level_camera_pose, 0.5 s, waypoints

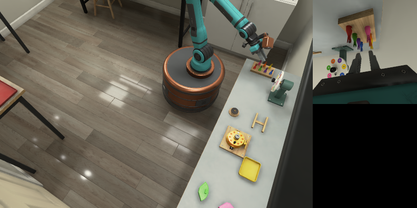R 685 1051 993, 59 64 -50, 57 10 81, 24. Base. Camera 1952, -3 85 52, 100 3 0
R671763498559564450557510581024 B500500500

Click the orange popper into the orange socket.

R675767501561569461554500584024
